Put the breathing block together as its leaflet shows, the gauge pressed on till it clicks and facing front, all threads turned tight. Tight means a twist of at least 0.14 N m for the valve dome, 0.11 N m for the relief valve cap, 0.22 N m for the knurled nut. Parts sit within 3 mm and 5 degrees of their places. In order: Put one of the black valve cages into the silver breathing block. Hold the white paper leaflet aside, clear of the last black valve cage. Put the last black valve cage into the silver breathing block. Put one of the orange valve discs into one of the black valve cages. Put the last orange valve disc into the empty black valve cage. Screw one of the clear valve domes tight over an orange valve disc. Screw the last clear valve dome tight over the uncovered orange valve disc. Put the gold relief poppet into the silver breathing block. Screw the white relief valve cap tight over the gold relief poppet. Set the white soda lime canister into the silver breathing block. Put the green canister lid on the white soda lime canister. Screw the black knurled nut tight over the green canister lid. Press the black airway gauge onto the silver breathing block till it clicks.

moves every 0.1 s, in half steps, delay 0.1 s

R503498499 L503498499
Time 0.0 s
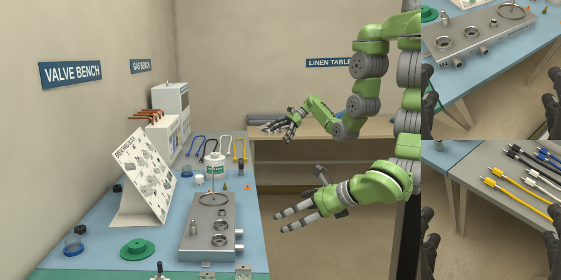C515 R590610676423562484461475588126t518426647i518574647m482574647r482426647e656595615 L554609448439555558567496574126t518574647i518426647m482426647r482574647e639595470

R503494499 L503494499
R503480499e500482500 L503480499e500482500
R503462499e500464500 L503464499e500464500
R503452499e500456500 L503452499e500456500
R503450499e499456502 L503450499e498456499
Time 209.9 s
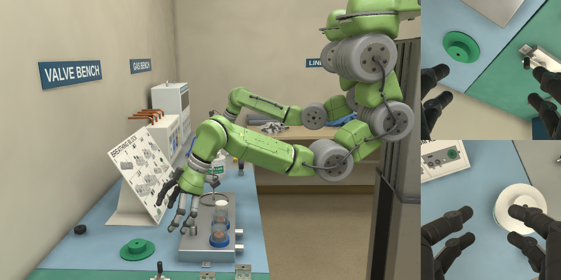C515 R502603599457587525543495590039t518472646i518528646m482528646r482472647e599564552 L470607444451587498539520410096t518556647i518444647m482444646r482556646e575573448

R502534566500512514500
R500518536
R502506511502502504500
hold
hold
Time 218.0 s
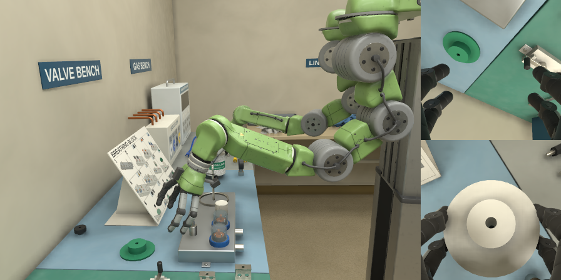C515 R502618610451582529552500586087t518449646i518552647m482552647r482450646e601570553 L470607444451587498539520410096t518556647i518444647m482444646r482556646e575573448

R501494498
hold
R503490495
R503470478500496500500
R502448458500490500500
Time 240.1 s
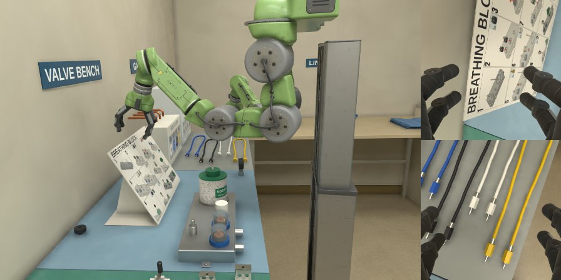C515 R524594684486588546596500530119t519432646i518567647m482567647r482433646e557566585 L428565525467591524594533504074t518545647i518455647m482455647r482545647e509553483

B535495500
B527496500
B520497499
B512498499
hold
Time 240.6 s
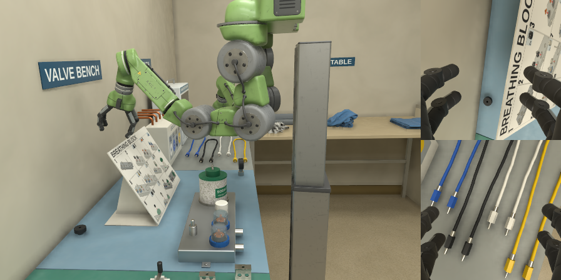C515 R509594690486588546596500529119t519432646i518567647m482567647r482433646e540566591 L413565531467591524594533503074t518545647i518455647m482455647r482545647e492553490

hold
hold
hold
hold
hold
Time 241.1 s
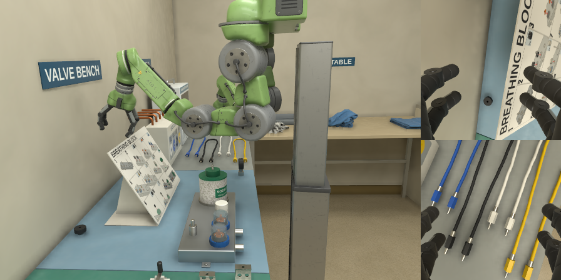C515 R510593689485588546596501529119t519432646i518567647m482567647r482433646e539566592 L414564531467591524594533503074t518545647i518455647m482455647r482545647e491553490

hold
hold
hold
L499498473491520503500t500498500i500502500m500502500r500499500
L487498448478544504500t500493500i500507500m500507500r500493500
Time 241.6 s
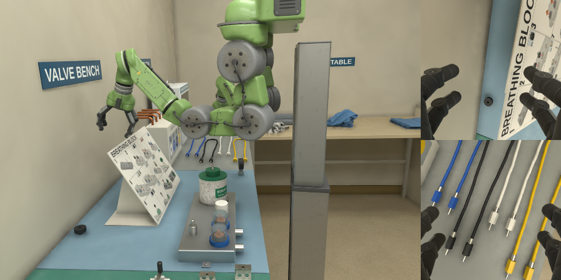C515 R509593690485588546596501529119t519432646i518567647m482567647r482433646e539566592 L413565531467591524594533501074t518545647i518455647m482455647r482545647e491553490

R499498497 L467498430469566503500t500488500i500512500m500512500r500488500
L452498420463580505500t500493500i500506500m500507500r500493500
L447500414462588503500t500492499i500512499m500512499r500489499e451464484
Re499502502 L448502415463592502500t500498500i500502500m500502500r500498500e457456481
L451510415467592500500t500494499i500508499m500508499r500492499
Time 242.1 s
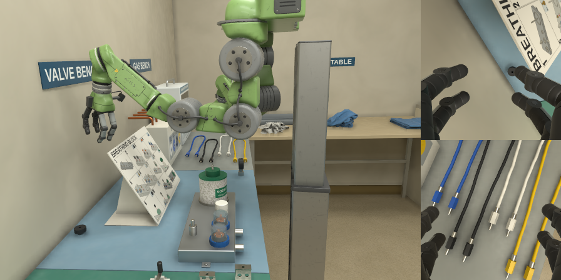C515 R509593690486588546596500529119t519432646i518567647m482567647r482433646e539565592 L402565511478597514568525431049t518533646i518468646m482468646r482533646e481547487

L453528416468592498500t500500501i500499500m500499500r500500501
L453554426473584497500r500501500
L458588436479572496500r500502500
L473612458485546497500
L486624481493522500500
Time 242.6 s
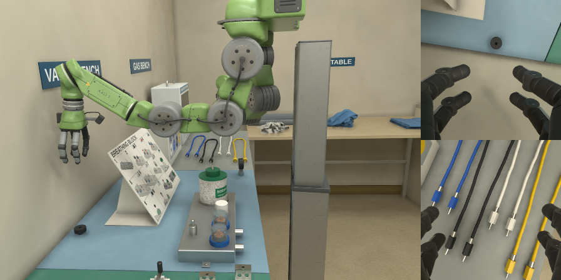C515 R509593690485588546596501529119t519432646i518567647m482567647r482433646e539566592 L390584490489599502498502400049t518533647i518468646m482468646r482532647e467552481

L496630495497510501500
L498630499499504502500
L500630500498502503500
L498628499498502503500
L498608499499502502500
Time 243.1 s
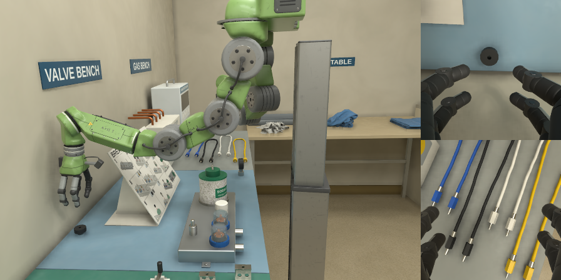C515 R509593690485588546596501529119t519432646i518567647m482567647r482433646e539566592 L388616489490600501492500400049t518533647i518468646m482468646r482532647e469566481

L498578499499502502500
L500544500
hold
hold
hold
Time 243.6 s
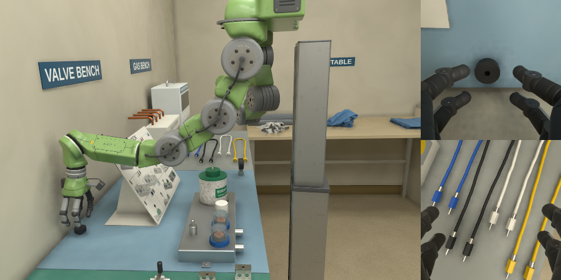C515 R509593690486588546596500529119t519432646i518567647m482567647r482433646e539566592 L387630489490600501490500400049t518533647i518468646m482468646r482532647e471570481

hold
hold
L500500500
hold
L502500501
hold
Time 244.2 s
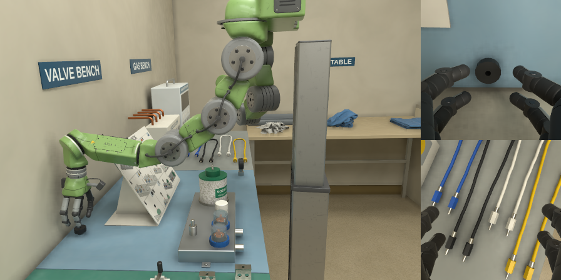C515 R509593690486588546596500529119t519432646i518567647m482567647r482433646e539566592 L387630489490599501490500400049t518533647i518468646m482468646r482532647e471570481

hold
hold
L500514500t500494499i500504500m500504500r500495500
L498532503502500501500
L501536503t500494499i500504500m500505500r500495500
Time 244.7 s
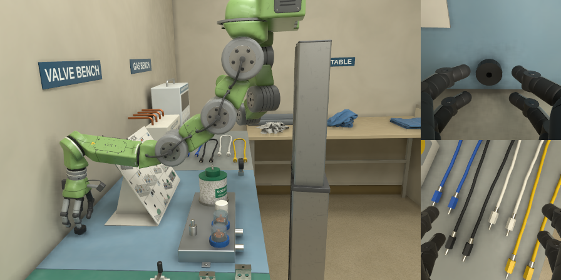C515 R509593690485588546596501529119t519432646i518567647m482567647r482433646e539566592 L387632489490599501491500400044t518530647i518469646m482469646r482530647e471570481

L500530500t500495500i500504500m500504500r500495500
L501524498i500504500m500504500r500495500
L503514499t500496500i500504500m500504500r500495500
L503506499t500496500i500504500m500504500r500495500
Lt500496500i500504500m500504500r500495500
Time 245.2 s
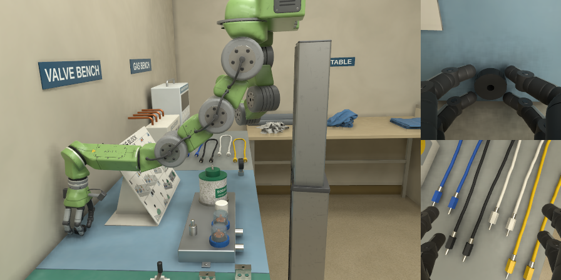C515 R509593690485588546596500529119t519432646i518567647m482567647r482433646e539566592 L387639490490599501491500400031t518522646i518475646m482475646r482523646e470571481

Lt500496500i500504500m500504500r500495500
Lt500496500i500504500m500504500r500495500
Lt500496500i500504500m500504500r500495500
Lt500496500i500504500m500504500r500495500
L501494498t500501500i500499500m500501500r500498500
